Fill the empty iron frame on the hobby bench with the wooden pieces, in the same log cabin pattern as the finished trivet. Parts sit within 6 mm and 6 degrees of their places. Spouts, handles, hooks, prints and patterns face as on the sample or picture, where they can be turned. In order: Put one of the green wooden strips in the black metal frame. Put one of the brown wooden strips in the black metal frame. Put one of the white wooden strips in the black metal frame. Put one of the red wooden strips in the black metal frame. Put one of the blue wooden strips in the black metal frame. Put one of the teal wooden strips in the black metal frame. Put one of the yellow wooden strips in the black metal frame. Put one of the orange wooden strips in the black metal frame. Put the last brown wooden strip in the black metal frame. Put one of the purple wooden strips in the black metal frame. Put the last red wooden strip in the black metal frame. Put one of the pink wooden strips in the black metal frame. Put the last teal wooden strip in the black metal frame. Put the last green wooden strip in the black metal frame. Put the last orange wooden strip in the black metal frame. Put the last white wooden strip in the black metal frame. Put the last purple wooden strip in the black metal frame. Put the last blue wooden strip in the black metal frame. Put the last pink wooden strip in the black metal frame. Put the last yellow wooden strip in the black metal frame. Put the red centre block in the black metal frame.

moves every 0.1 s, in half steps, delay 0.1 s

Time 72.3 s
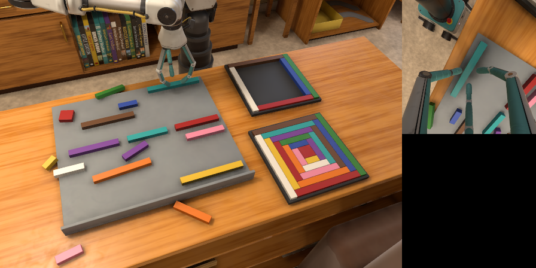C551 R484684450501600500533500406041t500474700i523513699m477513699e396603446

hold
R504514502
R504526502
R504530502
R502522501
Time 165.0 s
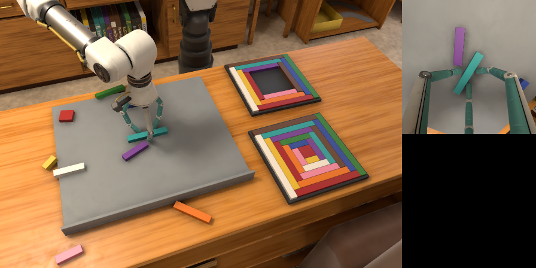C551 R467689398500600500467500594034t500476700i520511699m480512699e396596447

Rt500505500
Rt500506500
Rt500506499
Rt500507499
Rt500508498i500499500
Rt500508498i500498500m501498500
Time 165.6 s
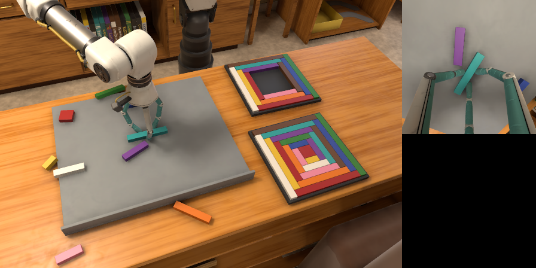C551 R467689398500600500467500594029t500483701i519513700m481513700e396596447

Rt500509497i500496499m501496500
Ri500494499m501494500
Ri500492499m501492500
Ri499492499m502492499
hold
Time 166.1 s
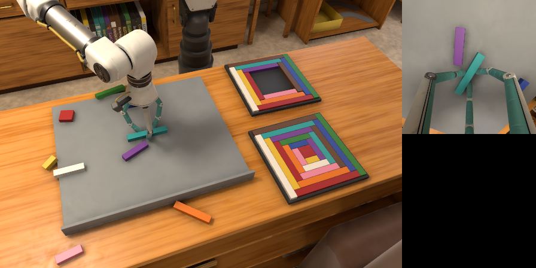C551 R467689398500600500467500594028t500484700i520512700m481512700e396596447

R503484503500498500500
R506460505500496500500
R527442519498488499500
R559438538499476497500e519474491
R590450557501466498500
